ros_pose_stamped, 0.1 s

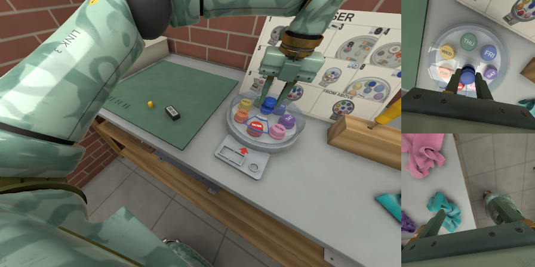R 360 -523 218, 0 0 -100, -100 -1 0, 110. L 604 39 106, 0 1 -100, 19 -98 -1, 32. Base. Head 32 50. Camera 237 41 331, 54 34 -77, 53 -85 0
right_pose: {position: {x: 0.3596, y: -0.5234, z: 0.2182}, orientation: {x: -0.709, y: 0.705, z: 0.001, w: 0.002}}
right_gripper: {position: 0.1100}
left_pose: {position: {x: 0.6039, y: 0.0390, z: 0.1062}, orientation: {x: -0.996, y: -0.094, z: 0.002, w: 0.003}}
left_gripper: {position: 0.0324}
base: {forward: 0.0000, left: 0.0000, turn_left: 0.000}
head: {pan: 0.557, tilt: 0.874}

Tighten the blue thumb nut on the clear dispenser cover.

right_pose: {position: {x: 0.3598, y: -0.5236, z: 0.2180}, orientation: {x: -0.709, y: 0.705, z: 0.001, w: 0.002}}
left_pose: {position: {x: 0.6045, y: 0.0388, z: 0.1065}, orientation: {x: -1.000, y: -0.006, z: 0.002, w: 0.004}}
left_gripper: {position: 0.0285}
base: {forward: 0.0001, left: 0.0000, turn_left: 0.000}
